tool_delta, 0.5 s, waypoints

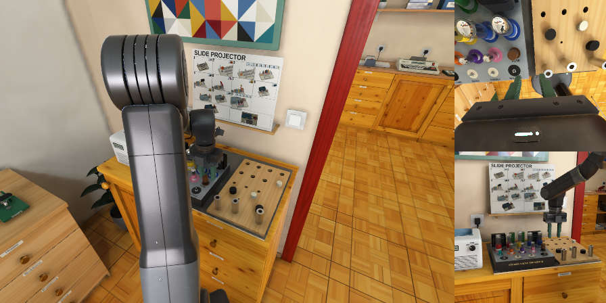R -73 534 599, 0 100 0, 89 0 -46, 38. Base. Camera 689, 0 58 81, 100 0 0

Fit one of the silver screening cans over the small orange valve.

R478552545500500500500 B500500500
